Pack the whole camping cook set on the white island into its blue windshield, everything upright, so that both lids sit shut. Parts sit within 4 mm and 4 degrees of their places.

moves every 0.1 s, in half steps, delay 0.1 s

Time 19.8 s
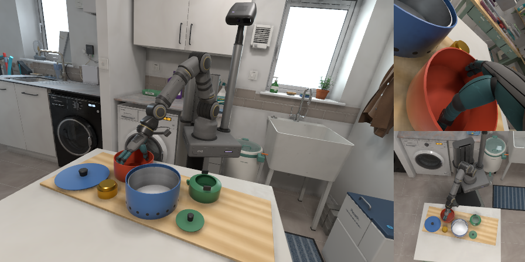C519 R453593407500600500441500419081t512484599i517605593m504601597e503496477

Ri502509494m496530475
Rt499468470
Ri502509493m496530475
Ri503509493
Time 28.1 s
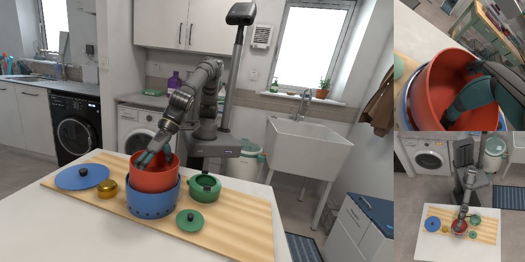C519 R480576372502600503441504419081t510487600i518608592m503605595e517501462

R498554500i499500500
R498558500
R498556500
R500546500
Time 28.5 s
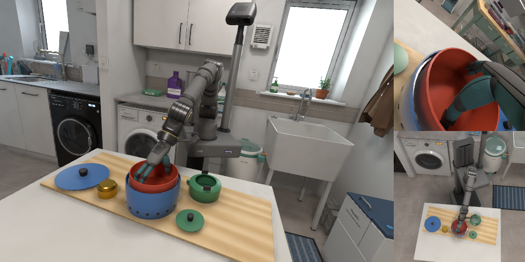C519 R480587372502600503441504419081t510487600i517607592m503605595e517504459

R500534500
R500518500
R500508500
hold
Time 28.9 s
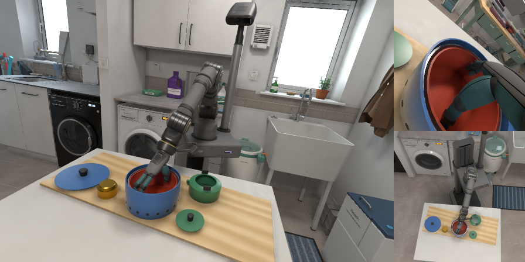C519 R480592372502600503441504419081t510487600i517607592m503605595e517506457

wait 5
R498502500t499470476i500491506m498521487
R498502498t498473480m498520488
R495504497t501472480m498519490
R495504495t504473480m499517490
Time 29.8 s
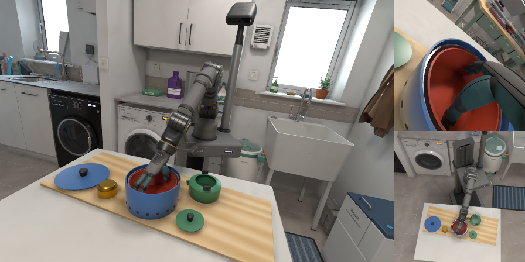C519 R479592372502600502441503419081t506487599i517600597m503606597e517506457

Rt502473480m499516490
Rt501474478m499514490
Rt504491495i500494502m500496500
Rt506503502i500488505m500493502
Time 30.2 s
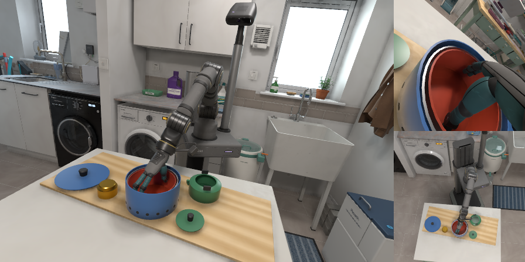C519 R479592371501600502441502419081t505485599i517599598m503605599e517506457

Rt510503502i500492504m501494502
Rt504500500i500501501
Rt502496498i501507498
hold
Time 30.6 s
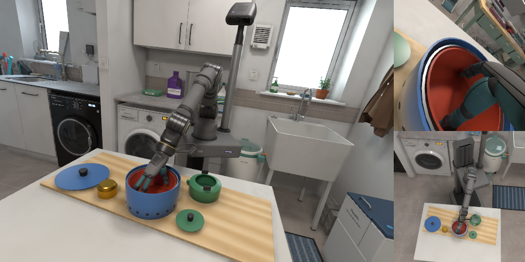C519 R479593371502600503441504419081t513486601i517591602m503598601e516507456

hold
R500486500
R500468500
R500436500500498500500
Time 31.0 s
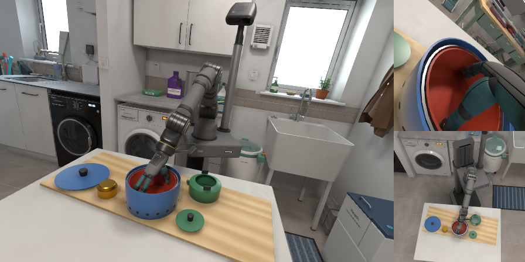C519 R479591371502600503441504419081t513483599i518596600m504597601e516506457

R504416501500496500500t500497499i500503498m500502499
R522412509498486500500t498494497i500505496m500505497
R545426518498474500500
R566452525498464500500t498497498
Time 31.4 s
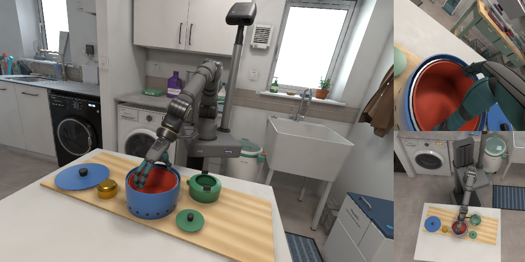C519 R481577372502600502446503416081t512479598i518599598m504601599e516500465

R577474529500462500500t501499499
R583492530500460500500
R585500530498460500500
R585502530498458500500
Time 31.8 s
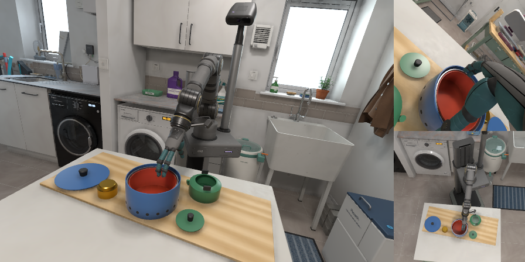C519 R495573377501600502468502405081t512477596i518601596m504602598e517494473

R584504532498460500500
R586504532500460500500
R583502530498464500500
R568502524500474500500
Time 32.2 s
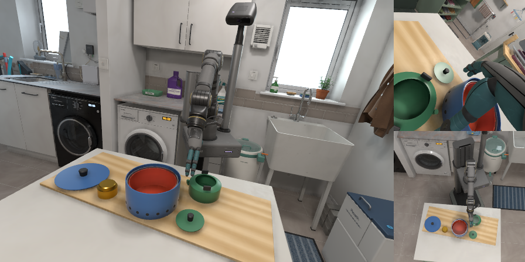C519 R509573383500600500490500401081t513477596i518601596m504602598e518492479

R549502517500486500500
R527502508
R510500502
hold
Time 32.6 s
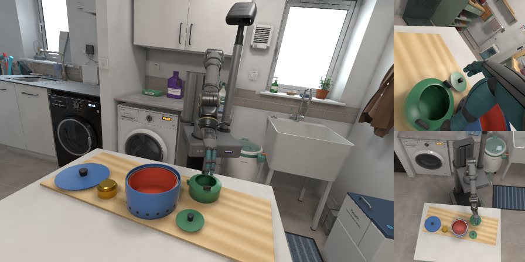C519 R519574386499600500502500400081t513477596i518601596m504602598e519491482

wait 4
R498500498
hold
hold
hold
R500516500
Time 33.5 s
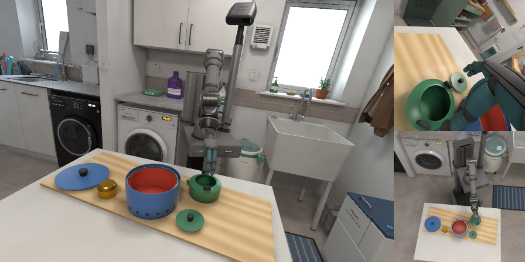C519 R519574386500600500501500400081t513477596i518601596m504602598e519491482

R500536500500498500500
R500562500
R500576498500496500500
R500568498
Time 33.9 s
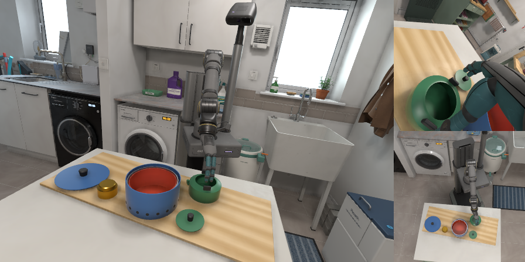C519 R519581386500600500502500400081t513477596i518601596m504602598e519492479

R500548500
R500524500
R500510500
hold
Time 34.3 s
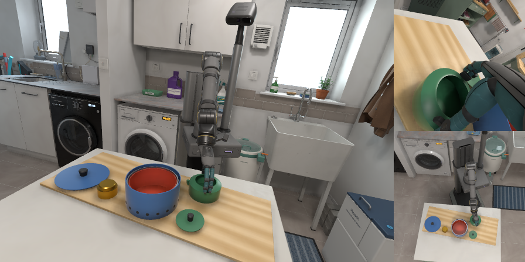C519 R519590386500600500504500400081t513477596i518601596m504602598e517494474

Rt500502501i500499501m500497502
Rt500509505i500493505m500491506
Rt500511506i500490507m500487507
Rt501500500i500490506m500489505
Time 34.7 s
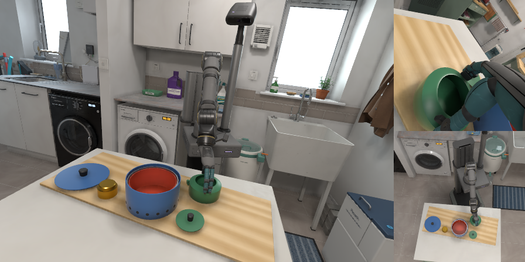C519 R519590386500600500504500400081t512480598i518599599m504597602e517494474

Rt500503500i499496500m500501498
Rt500506502i499496500m500503497
Ri500499499
Rt500507503i500496502m500497501
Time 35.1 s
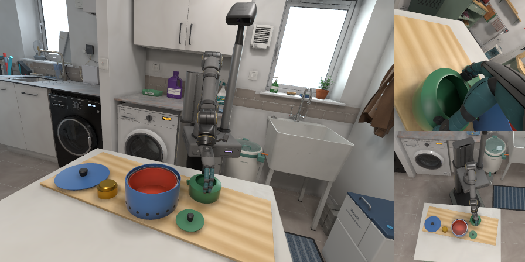C519 R519589386500600500503500400081t513482599i518597599m504596601e517494474

Rt500507503i500494503
Rt500507503i500493503m500496502
Rt500508503i500493503
Rt500510504m500496501
R500500500t500511504i500493503
R500490500t500512504i500492503
R500474500t500514504i500491503m500495501
R500444498
